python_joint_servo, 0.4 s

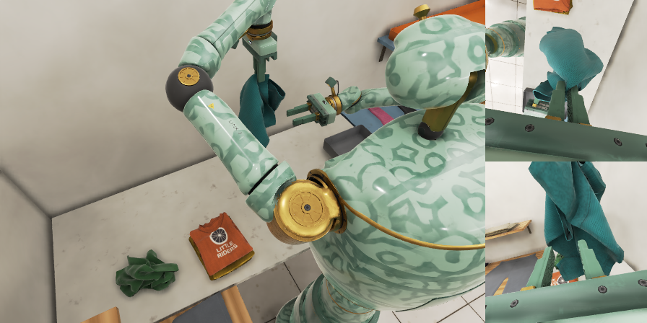R joints 61 42 -83 100 -16 32 -117, 432 5 1249, 8 100 -1, 100 -8 0, 36. L joints 115 22 -91 80 156 -127 16, 464 105 1415, 0 0 -100, 100 1 0, 6. Torso joints 550. Base. Camera -216 424 1914, 62 -22 -75, -40 -91 -6
right.servo_j([1.057, 0.734, -1.443, 1.748, -0.288, 0.566, -2.039])
right.gripper.move(0.036)
left.servo_j([2.011, 0.390, -1.588, 1.403, 2.721, -2.217, 0.271])
left.gripper.move(0.006)
torso.move(0.550)
base.move(0.000, 0.000, 0.000)

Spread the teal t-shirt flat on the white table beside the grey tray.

right.servo_j([1.060, 0.715, -1.444, 1.744, -0.287, 0.545, -2.029])
left.gripper.move(0.007)
